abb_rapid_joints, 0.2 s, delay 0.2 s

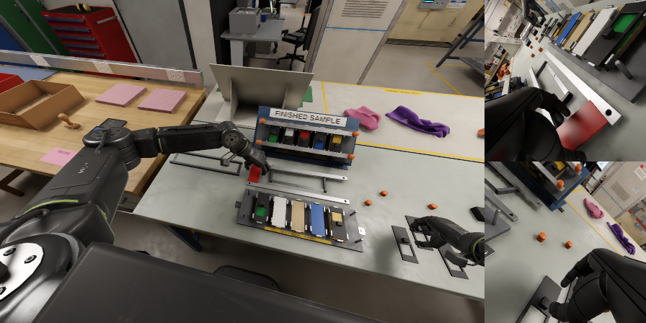R joints 98 112 -119 126 59 -39 25, 353 -440 932, 0 0 -100, 100 1 0, 14, tips 13 21 104, 13 58 105, 6 36 62, -8 34 55, -18 33 50. L joints 70 38 -88 97 88 -47 -43, 495 46 905, 17 1 -99, 5 100 2, 49, tips 12 -8 104, 20 -70 105, 6 -70 105, -8 -34 55, -17 -33 50. Torso joints 764. Base. Camera 126 15 1427, 60 14 -79, 22 -97 0
T_ROB_R: MoveAbsJ [97.6,112.2,-119.2,125.7,59.0,-39.1,24.9], vmax, fine, tool0;
T_ROB_R: g_MoveTo 13.5;
T_ROB_R: Set_thumb [12.7,21.1,104.2];
T_ROB_R: Set_index [12.5,58.0,105.4];
T_ROB_R: Set_middle [5.5,36.5,61.9];
T_ROB_R: Set_ring [-8.1,33.6,55.1];
T_ROB_R: Set_little [-18.1,33.2,49.9];
T_ROB_L: MoveAbsJ [69.6,38.0,-88.0,97.3,88.4,-47.5,-43.3], vmax, fine, tool0;
T_ROB_L: g_MoveTo 48.9;
T_ROB_L: Set_thumb [12.5,-8.3,104.5];
T_ROB_L: Set_index [20.0,-69.8,105.1];
T_ROB_L: Set_middle [5.6,-69.9,105.3];
T_ROB_L: Set_ring [-8.0,-33.8,55.3];
T_ROB_L: Set_little [-17.5,-32.7,49.6];
Set_torso [763.8];
Set_base [0.0,0.0,0.0];

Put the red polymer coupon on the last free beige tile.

T_ROB_R: g_MoveTo 13.0;
T_ROB_R: Set_thumb [12.8,21.2,104.2];
T_ROB_R: Set_index [12.2,57.0,105.4];
T_ROB_R: Set_middle [5.5,36.6,62.1];
T_ROB_R: Set_ring [-8.1,33.7,54.5];
T_ROB_R: Set_little [-18.0,33.2,50.0];
T_ROB_L: MoveAbsJ [69.6,37.9,-87.9,97.1,88.6,-47.5,-43.5], vmax, fine, tool0;
T_ROB_L: g_MoveTo 36.5;
T_ROB_L: Set_thumb [12.5,-14.3,104.5];
T_ROB_L: Set_index [20.0,-64.8,105.1];
T_ROB_L: Set_middle [5.5,-63.8,105.3];
T_ROB_L: Set_ring [-8.1,-33.8,55.3];
T_ROB_L: Set_little [-17.3,-32.6,49.6];
Set_base [0.0,0.1,0.0];
